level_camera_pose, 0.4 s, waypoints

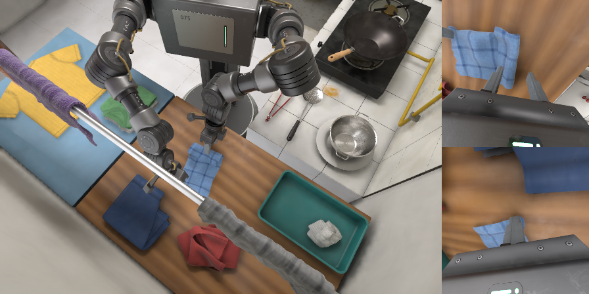R -165 955 240, 15 98 -15, -89 20 42, 0. L -46 932 386, -13 97 -23, 46 26 85, 50. Base. Camera 1751, -1 93 38, 100 1 0
R459739310515598485411520542000 L488733347487597477546526585050 B500500500

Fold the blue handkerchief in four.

L491729352490598480543522587050
